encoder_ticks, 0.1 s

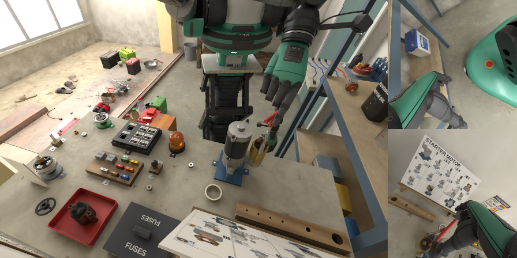R joints 117 17 -105 89 78 -89 99, 531 -22 1187, 0 1 -100, 87 -48 0, 76, tips 27 -15 122, 13 108 122, 6 44 74, -10 40 66, -21 39 59. L joints -20 22 -22 50 23 -16 7, 52 312 489, -48 2 -88, -88 1 48, 96, tips 15 12 123, 21 -106 124, 4 -106 125, -13 -107 122, -28 -104 102. Torso joints 363. Base. Camera 863 -255 1447, -71 6 -70, 7 100 1
3378,2239,857,3056,2932,1036,3172,76,27,-15,122,13,108,122,6,44,74,-10,40,66,-21,39,59,1819,2296,1801,2622,2309,1869,2124,96,15,12,123,21,-106,124,4,-106,125,-13,-107,122,-28,-104,102,363,0,0,2048

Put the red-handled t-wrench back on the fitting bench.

3380,2234,860,3047,2936,1026,3176,70,16,-12,123,16,106,123,6,44,74,-10,40,66,-21,39,59,1819,2296,1801,2622,2308,1869,2125,96,15,12,123,21,-106,124,4,-106,125,-13,-107,122,-28,-104,102,363,0,0,2048
